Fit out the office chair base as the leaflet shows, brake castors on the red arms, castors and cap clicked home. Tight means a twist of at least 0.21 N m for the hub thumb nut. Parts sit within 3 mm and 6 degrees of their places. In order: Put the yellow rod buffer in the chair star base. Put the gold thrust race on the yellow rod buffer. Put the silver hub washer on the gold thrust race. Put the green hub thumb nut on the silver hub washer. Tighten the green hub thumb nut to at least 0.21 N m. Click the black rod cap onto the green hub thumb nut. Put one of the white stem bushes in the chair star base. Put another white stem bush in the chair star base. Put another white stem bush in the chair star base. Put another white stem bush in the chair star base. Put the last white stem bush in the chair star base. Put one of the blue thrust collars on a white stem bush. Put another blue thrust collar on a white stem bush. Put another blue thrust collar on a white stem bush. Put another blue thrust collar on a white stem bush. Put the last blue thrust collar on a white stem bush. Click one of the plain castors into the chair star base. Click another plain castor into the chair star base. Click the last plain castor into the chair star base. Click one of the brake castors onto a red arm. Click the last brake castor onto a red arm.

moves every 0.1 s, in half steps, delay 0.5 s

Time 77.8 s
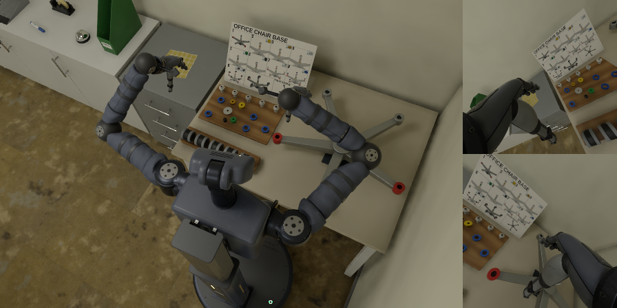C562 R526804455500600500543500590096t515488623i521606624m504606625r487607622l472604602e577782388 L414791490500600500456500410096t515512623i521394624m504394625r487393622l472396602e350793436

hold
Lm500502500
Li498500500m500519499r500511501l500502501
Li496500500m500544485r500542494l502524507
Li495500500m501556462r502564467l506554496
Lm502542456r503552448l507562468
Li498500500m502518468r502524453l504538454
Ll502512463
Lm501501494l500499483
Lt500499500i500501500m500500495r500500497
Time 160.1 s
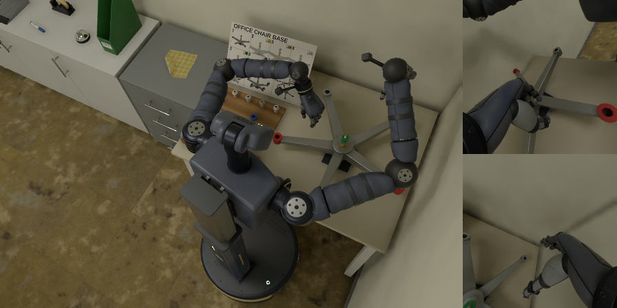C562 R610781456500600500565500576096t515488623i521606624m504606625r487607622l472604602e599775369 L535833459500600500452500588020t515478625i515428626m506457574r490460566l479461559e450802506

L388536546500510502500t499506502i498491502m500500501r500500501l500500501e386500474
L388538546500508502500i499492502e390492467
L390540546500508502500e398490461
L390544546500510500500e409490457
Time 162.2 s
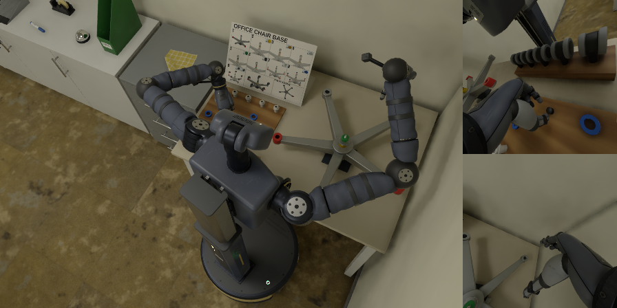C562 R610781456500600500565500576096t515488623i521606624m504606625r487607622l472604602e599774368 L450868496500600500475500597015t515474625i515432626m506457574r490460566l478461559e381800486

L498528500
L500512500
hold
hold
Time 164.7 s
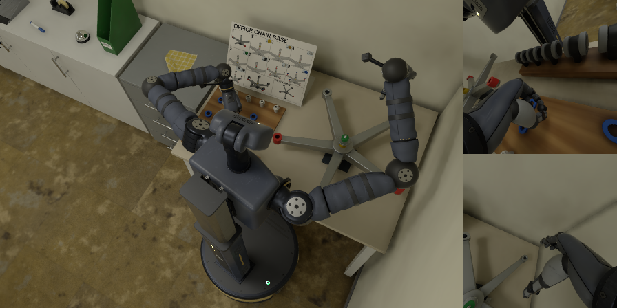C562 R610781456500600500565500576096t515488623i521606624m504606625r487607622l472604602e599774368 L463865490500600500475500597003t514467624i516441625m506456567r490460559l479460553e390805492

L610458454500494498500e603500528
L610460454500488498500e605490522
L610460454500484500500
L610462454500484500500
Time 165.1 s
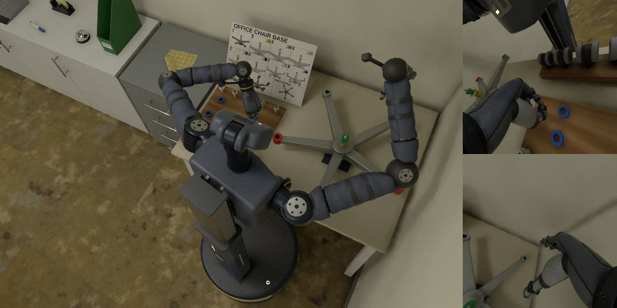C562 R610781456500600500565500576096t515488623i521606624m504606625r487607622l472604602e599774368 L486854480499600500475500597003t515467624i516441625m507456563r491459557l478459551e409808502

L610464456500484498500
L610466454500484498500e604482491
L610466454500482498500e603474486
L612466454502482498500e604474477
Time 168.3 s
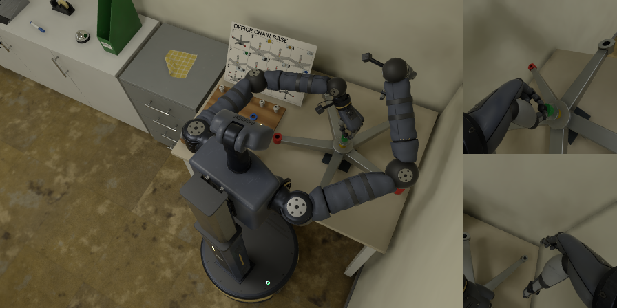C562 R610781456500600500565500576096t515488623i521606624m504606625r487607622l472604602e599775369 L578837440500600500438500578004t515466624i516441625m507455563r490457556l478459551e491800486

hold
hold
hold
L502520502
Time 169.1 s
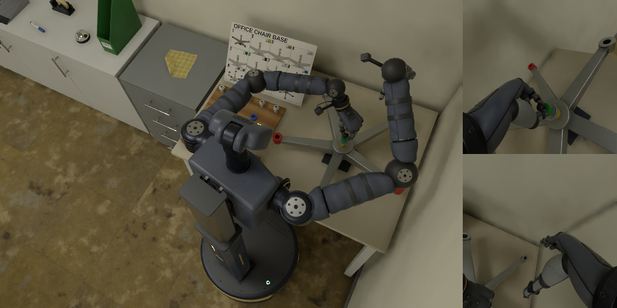C562 R609781456500600500565500576096t515488623i521606624m504606625r487607622l472604602e599774368 L577838440501600499437501578002t516465623i516440625m507455563r490457556l478459551e491800486

L500492500
hold
hold
Lt502477491i504524490
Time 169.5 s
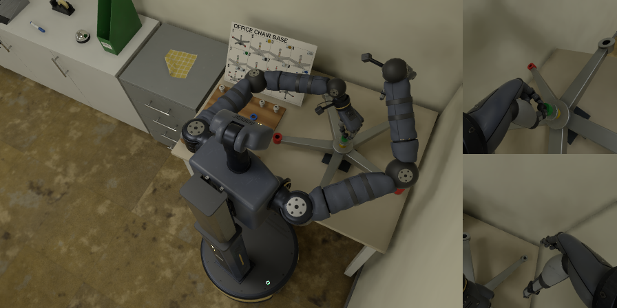C562 R610781456500600500565500576096t515488623i521606624m504606625r487607622l472604602e599774368 L577838441499600500438500578002t516465623i516440625m507455563r490457556l478459551e491799486

Lt500499500i500501500
Lt500501500i499498500
Lt500502499i497497499
Lt500502499i499497499
Lt500507500i499493500m500500502r500501502l500501501
Lt499507500m500503504r500503503l501503503
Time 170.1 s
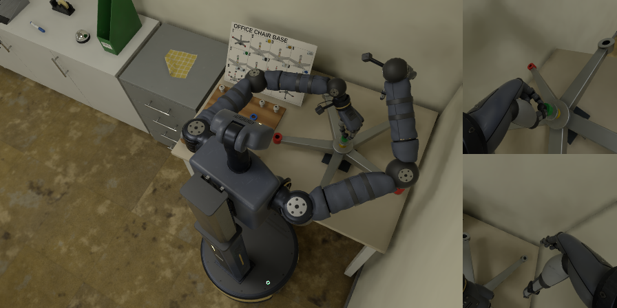C562 R610781456500600500565500576096t515488623i521606624m504606625r487607622l472604602e599774368 L578837441500600500438500578004t516466624i519440626m507455563r490457556l478459551e491799486

L500502500t499505501i499497501m500502507r500502506l501502505
Li500499500m500501507r500501504l500501503
Lm500500503r500500503l500500502
Lm500500502r500500502l500500502
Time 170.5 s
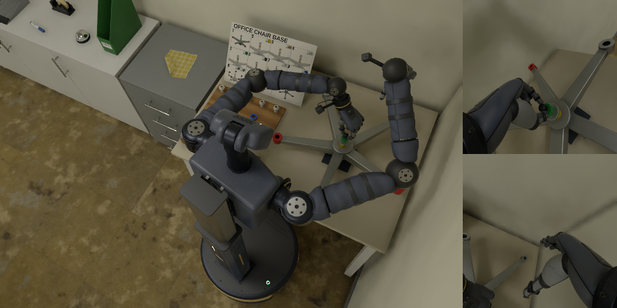C562 R610781456500600500565500576096t515488623i521606624m504606625r487607622l472604602e599774368 L578836441500600500438500578009t516469623i516436625m507455563r490457556l478459551e491799486

Lm500500502r500500502
L500496500r500500502l501500502
L500490500m500500502r500500502l501500502
L500482500m500499502r500500502
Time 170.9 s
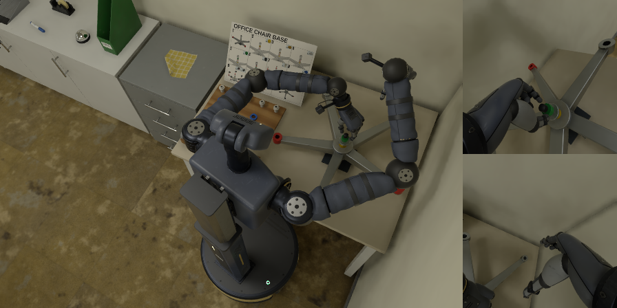C562 R610781456500600500565500576096t515488623i521606624m504606625r487607622l472604602e599774368 L578836441500600500438500578016t515476624i515431625m507457570r490460561l478461555e491799486

L498472500r500500502l500500502
L498470500
L500476498
L500486498
hold
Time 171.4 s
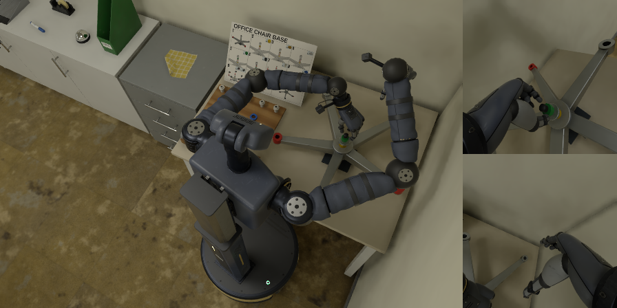C562 R610781456500600500565500576096t515488623i521606624m504606625r487607622l472604602e599774368 L578835441500600500438500578017t515476624i515431625m507457573r490460565l479461559e491798486

hold
hold
Lt500501500i500498500m499500501
Lt500508501i501489502m499499512
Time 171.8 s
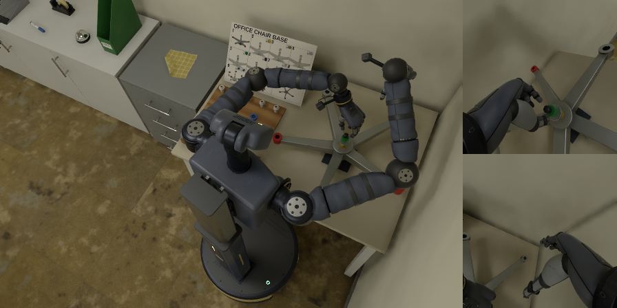C562 R610781456500600500565500576096t515488623i521606624m504606625r487607622l472604602e599774368 L578830441500600500438500578017t515476624i515431625m507457574r490460566l478461560e491796486

Lt500521502i501477502m498487534
Lt500531499i505473500m499457547
Lt500529497i507478498m498443538
Li507485497m502455517
Lm502474502
Lm502489500
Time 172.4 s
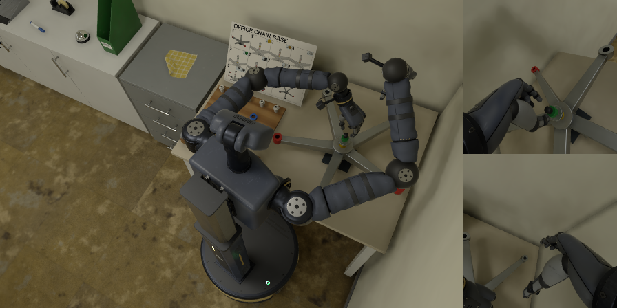C562 R610781456500600500565500576096t515488623i521606624m504606625r487607622l472604602e599774368 L578830441499600500438500578024t515480625i516424627m506457581r490460566l478461560e491796486

Lm500494500
Lm500498500
hold
L496494503t500487502i500508501m500508500
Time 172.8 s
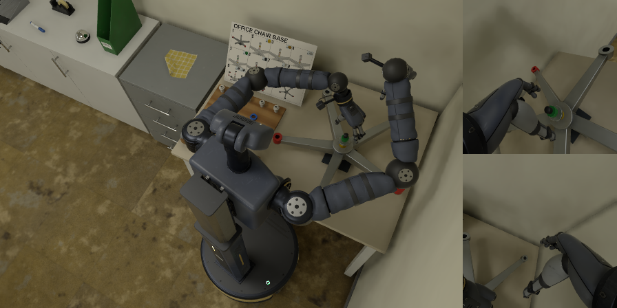C562 R610781456500600500565500576096t515488623i521606624m504606625r487607622l472604602e599774368 L578830441499600500438500578096t515511623i523396625m505402626r490460566l478461560e491796486

L488488510t500483502i500512501m500512500
L470486526t500485501i500513501m500512500e468492526
L447490544t500490500i500511500m500512500e448494540
L425498560500498500500t500491500i500511500m500512500e424506554
L410508573500496500500t500488500i500510500m500512500e407514557
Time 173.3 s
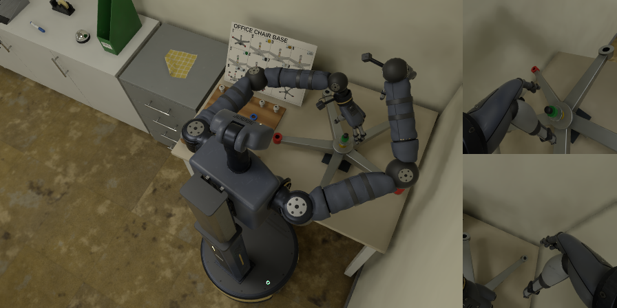C562 R610781456500600500565500576096t515488623i521606624m504606625r487607622l472604602e599774368 L577829441499600500438500578096t515510624i524396625m506395625r490460566l478461560e491795486

L404514578t500489500i500510500m500512500e396514555
L402522578500498500500t500491500i500511500m500512500
L402524578t500499499i500502499m500502499
L402526578500498502500t501482496i499509498m500509497r500500498l501499498
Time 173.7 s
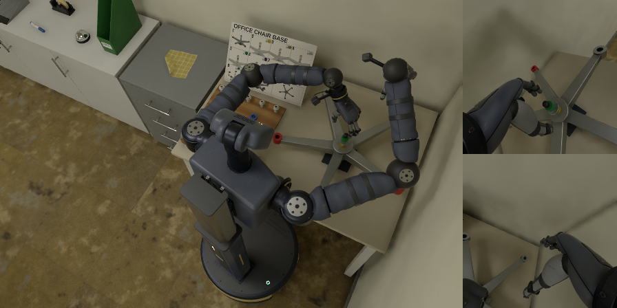C562 R610781456500600500565500576096t515488623i521606624m504606625r487607622l472604602e599775368 L570827447500600500437500578069t515494625i524411626m506410625r490460566l478461560e481795494

L402530578500496502500t500497500i500504500m500504500r500500501l501500500e396516519
L404532578m500504501r500500501e394512511
L404532578498498500500t501492499i500504500m500504500r500499500l500500499
L406534578498498502500t500502500i501500500m500499500r500499500l499500500
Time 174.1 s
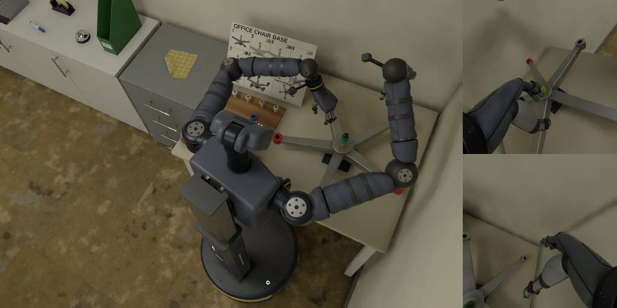C562 R610781456500600500565500576096t515488623i521606624m504606625r487607622l472604602e599775369 L549831464501600500436500577042t515482625i524424626m506425626r490460566l478461560e458799504

L406536578500496502500i500499500m500499500r500501500l500500501
L406536578r500501501l500500501
L404538578500498500500e416502483
L406540576500498500500e425498481
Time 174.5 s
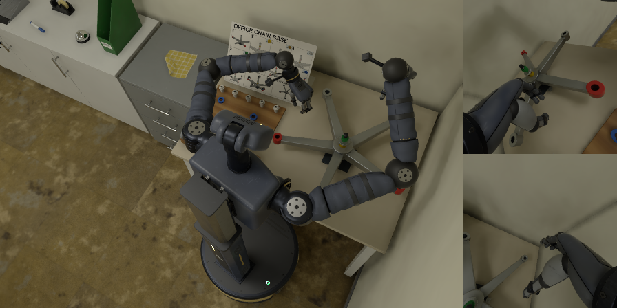C562 R610781456500600500565500576096t515488623i521606624m504606625r487607622l472604602e599774368 L529837481501600500434500575033t515477624i524429625m506429625r490460566l479461560e435803507

L408542575500496502500e435500479
L408544575
L415546570
L427548560500498500500
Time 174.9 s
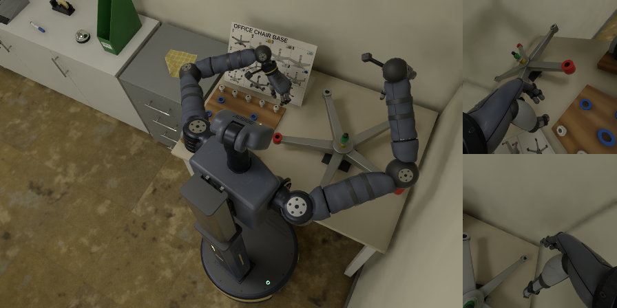C562 R610781456500600500565500576096t515488623i521606624m504606625r487607622l472604602e599774368 L506846500500600500432501574034t515477624i524428625m506429625r490460566l478461560e416806504

L447542544
L466532526
L484518513
hold
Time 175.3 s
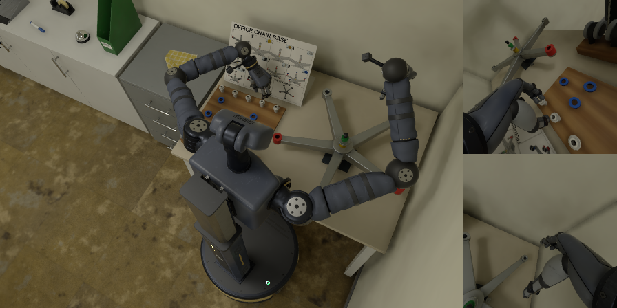C562 R610781456500600500565500576096t515488623i521606624m504606625r487607622l472604602e599774368 L489854514500600500431500572034t515477624i523428625m506429625r490460566l478461560e404806500

L500502500
hold
hold
L502510498
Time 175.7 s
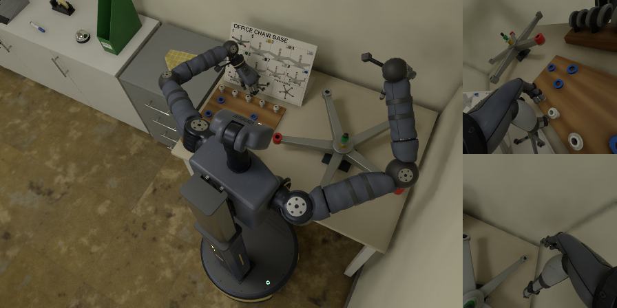C562 R610781456500600500565500576096t515488623i521606624m504606625r487607622l472604602e599774368 L479862522500600499430501572034t515477624i523428625m506429625r490460566l478461560e401808498

L502522498
L502538498
L500546500
L500542500
L500528500
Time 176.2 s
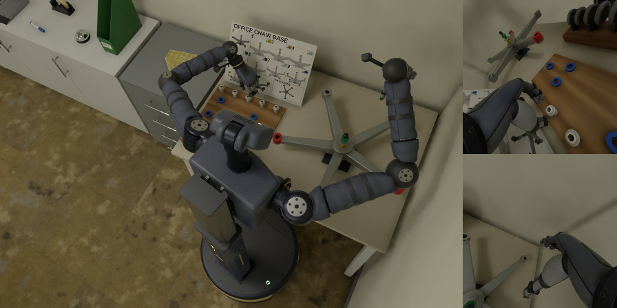C562 R610781456500600500565500576096t515488623i521606624m504606625r487607622l472604602e599774368 L479863522500600500430500572034t515477624i523428625m506429625r490460566l478461560e401808498

L500514498
hold
hold
hold
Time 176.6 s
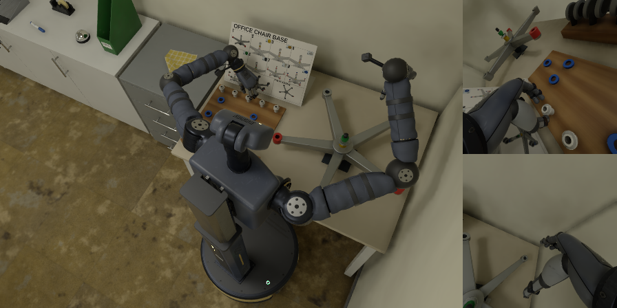C562 R610781456500600500565500576096t515488623i521606624m504606625r487607622l472604602e599774368 L479871522500600499430500572034t515477624i523428625m506429625r490460566l478461560e402811498

Lt500492500i500508500m500508500
Lt500488500i500512500m500511500
Lt500494500i500506500m500505500
Lt501495499i500501499m500501499r500500499l500500499
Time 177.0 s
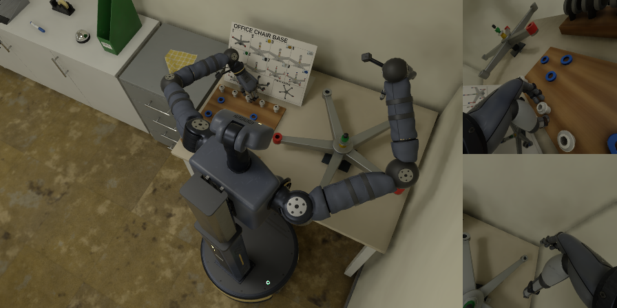C562 R610781456500600500565500576096t515488623i521606624m504606625r487607622l472604602e599774368 L479874522500600500430500572034t515477624i523428625m506429625r490460566l478461560e402811498

Lt502488496i499503498m500503497r500500497l501500497
Lt502482494i499507497m500507496
L500492500t501485495m500507497r500500497l501499497
L500480500t501485495i499510497m500509497r500500497l501499497e498488502
L506466499500498500500r500500497e496480503
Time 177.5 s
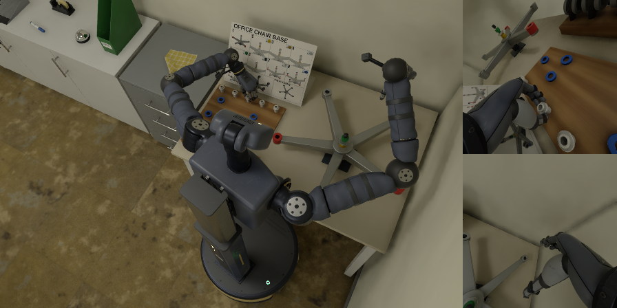C562 R610781456500600500565500576096t515488623i521606624m504606625r487607622l472604602e599774368 L479874522500600500430500572022t515472625i524435626m506435625r490460566l478461560e402811498

L514454499500496500500i498509498r500500497l500500498e501482504
L538446495500494500500m500508498r500500497l500500498e516488509
L572446491500490500500e540498517
L601450488500486500500t501484495r500499498l500499498e561502524
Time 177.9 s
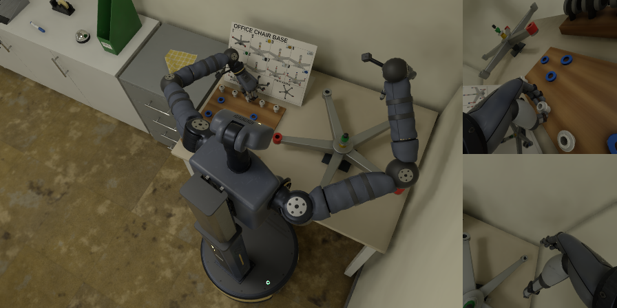C562 R610781456500600500565500576096t515488623i521606624m504606625r487607622l472604602e599774368 L479873522500600500430500572020t515469624i524435625m506435624r490460563l479460556e402810498

L617456485500484500500e576496527
L621458484500484500500e586498525
L623460484500484500500r500499498l500499499e591498520
L623464484502484500500e594494516
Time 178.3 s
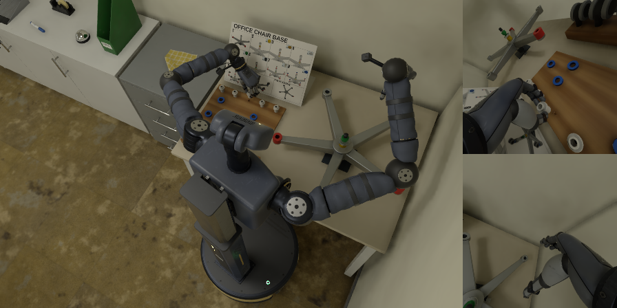C562 R610781456500600500565500576096t515488623i521606624m504606625r487607622l472604602e599774368 L487861521500600500427500568020t515470624i524435625m506435625r490460559l479460553e405808500

L623468486502484500500e599488511
L625470484500484500500r499498499e602484504
L625470484500484498500e605482497
L625474486502484498500
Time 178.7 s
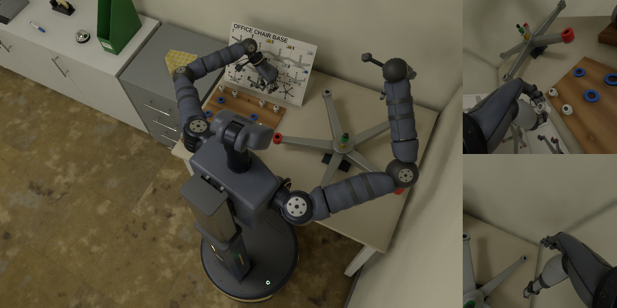C562 R610781456500600500565500576096t515488623i521606624m504606625r487607622l472604602e599774368 L509853518500600499420500561020t515470624i524435625m506435625r490459558l479459552e423808505

L625476486502484500500
L619482485502486500500
L607490487502488498500
L584498491502490498500
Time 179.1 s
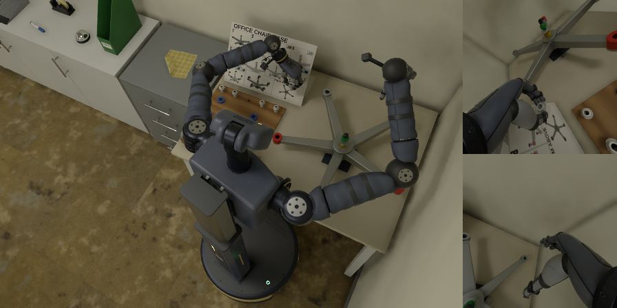C562 R610781456500600500565500576096t515488623i521606624m504606625r487607622l472604602e599774368 L536846515499600499414500551020t515470624i524435625m506435625r490458556l478458551e445804506

L552506495502492500500
L526508497
hold
L500502502500500498500
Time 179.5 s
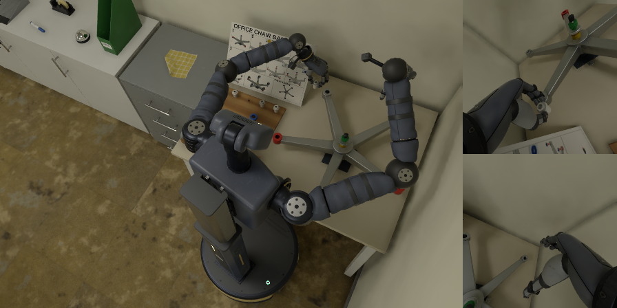C562 R610781456500600500565500576096t515488623i521606624m504606625r487607622l472604602e599774368 L562842511499600499409500541020t515470624i524435625m506435625r490457556l478458551e469801500

hold
hold
L495506497
L491512494
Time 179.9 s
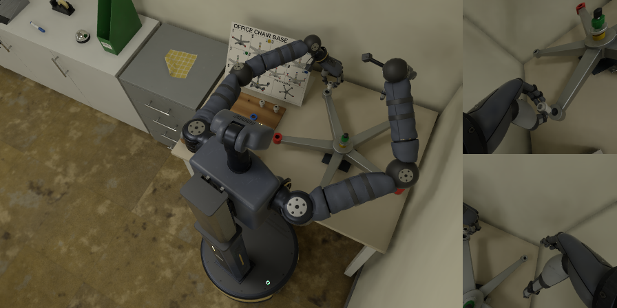C562 R610781456500600500565500576096t515488623i521606624m504606625r487607622l472604602e599774368 L572843510499600500407499537020t515470624i524435625m506435625r490457556l478458551e477801496

L487518494e479504510
L487520494
L491518496
L496516499
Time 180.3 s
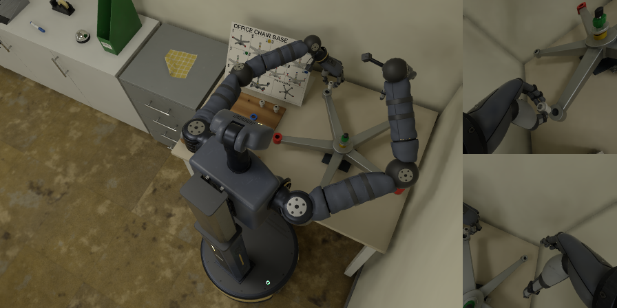C562 R610781456500600500565500576096t515488623i521606624m504606625r487607622l472604602e599774368 L572843510500600500407500537020t515470624i524435625m506435625r490457556l478458551e476802497

L500512500
L500508500
L500504500
hold
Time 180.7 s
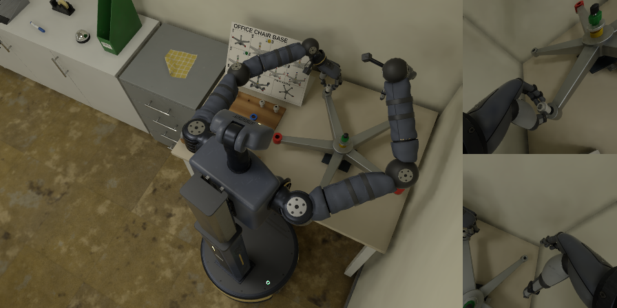C562 R610781456500600500565500576096t515488623i521606624m504606625r487607622l472604602e599775368 L569847509500600500407500537020t515470624i524435625m506435625r490457556l478458551e473803498

hold
L500508500
L500518500
L500520500
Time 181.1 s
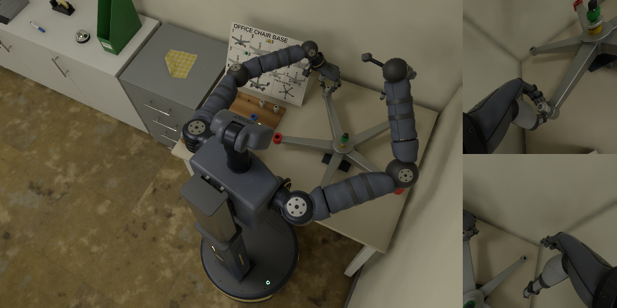C562 R610781456500600500565500576096t515488623i521606624m504606625r487607622l472604602e599774368 L569849509500600500407500537020t515470624i524435625m506435625r490457556l478458551e473804498

L500514500
L500506500
hold
hold
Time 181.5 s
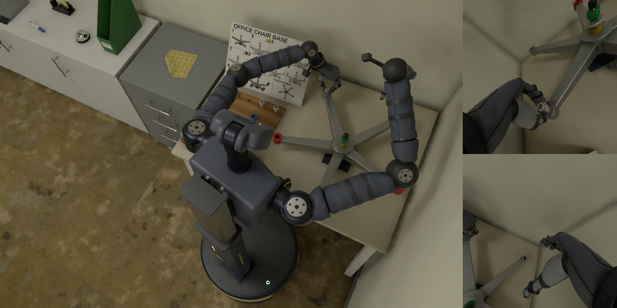C562 R610781456500600500565500576096t515488623i521606624m504606625r487607622l472604602e599774368 L569850509500600500407500537020t515470624i524435625m506435625r490457556l478458551e473805498

Lt500488497i499506499m500506498
Lt500496499i500502499m500502499
Lt500501500i500499500m500499500
Lt500502500i500497500m500498500
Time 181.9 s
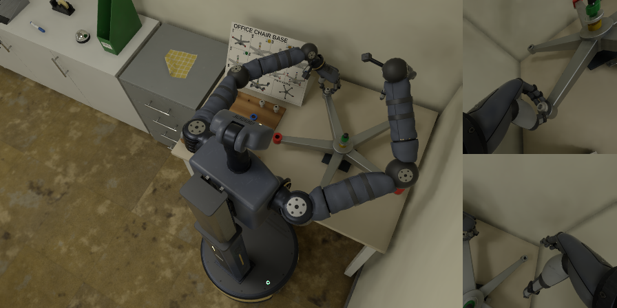C562 R610781456500600500565500576096t515488623i521606624m504606625r487607622l472604602e599774368 L569853509500600500407500537019t515470624i524435625m506436625r490457556l478458551e473806498

Lt500502499i500496500m500496500
Lt500503499i500495500m500495500
Lt500505500i500493500m500493500r500502504l501502502
Li500497500m500493501r500501504l501503503
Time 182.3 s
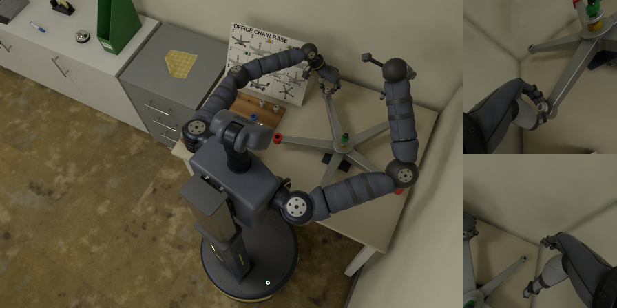C562 R610781456500600500565500576096t515488623i521606624m504606625r487607622l472604602e599774368 L569853509500600500407500537021t515472624i524435625m506435625r490457556l478458551e473806498

Lm500493502r500502507l500502505
Lm500498501
L500498500m500501500r500500504l500500503
L500486500r500500502
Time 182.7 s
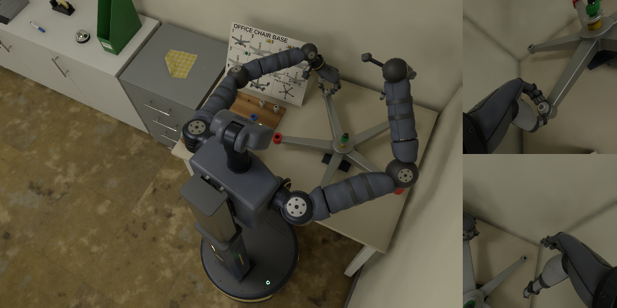C562 R610781456500600500565500576096t515488623i521606624m504606625r487607622l472604602e599774368 L569853509500600500407500537029t515475623i524430625m506432624r490458557l478459552e473806498

L496474501r500500502l501500502
L480458504500504500500m500501500r500500502
L457450508500508500500l501500502
L422462516500514500500r500500501
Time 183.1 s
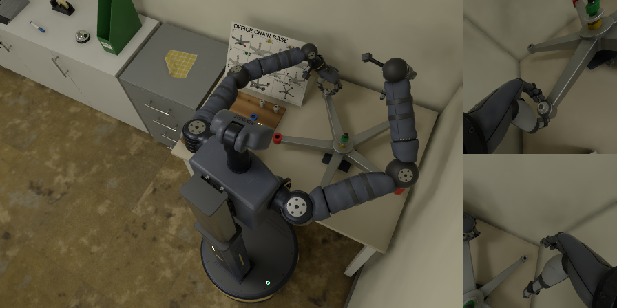C562 R610781456500600500565500576096t515488623i521606624m504606625r487607622l472604602e599774368 L569853509500600500407500537035t515478624i524429625m506426626r490460563l478461557e473806498

L390484522500518500500l500500501e404494533
L375500527500520500500
L374508525498520500500
L376514522498520502500
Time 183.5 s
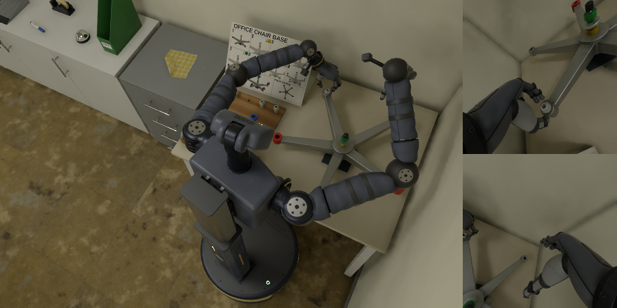C562 R610781456500600500565500576096t515488623i521606624m504606625r487607622l472604602e599774368 L565845510500600500408500540035t515478624i524429625m506428625r490459566l479461559e469803500

L376516524498520502500
L374518525498522500500
L374520525498522500500e409502494
L376520524500520502500
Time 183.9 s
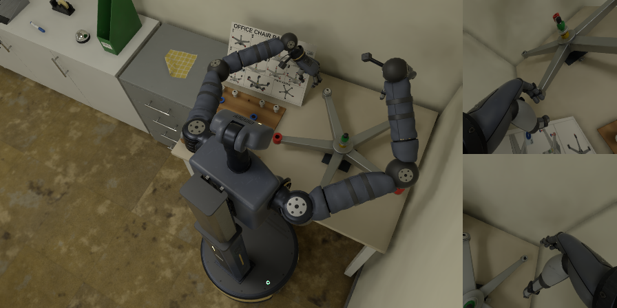C562 R610781456500600500565500576096t515488623i521606624m504606625r487607622l472604602e599774368 L541844515501600500414500552035t515478624i524429625m506428625r490460566l479461560e447804506

L376522524500520502500
L378526524498520500500
L379528526498520500500
L381530525500520502500
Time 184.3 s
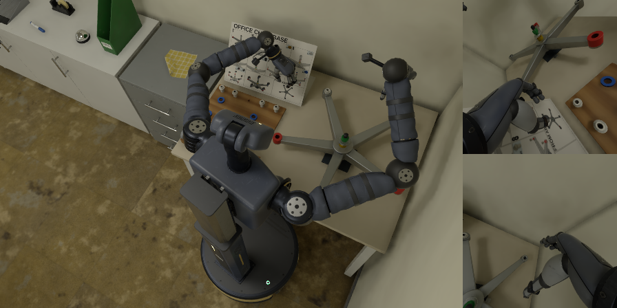C562 R610781456500600500565500576096t515488623i521606624m504606625r487607622l472604602e599774368 L515847520501600500423501564035t515478624i524429625m506428625r490460566l479461560e427806506

L382532523500520502500
L396534519500518502500e456494483
L416532517500516500500e467494486
L445528512500512500500
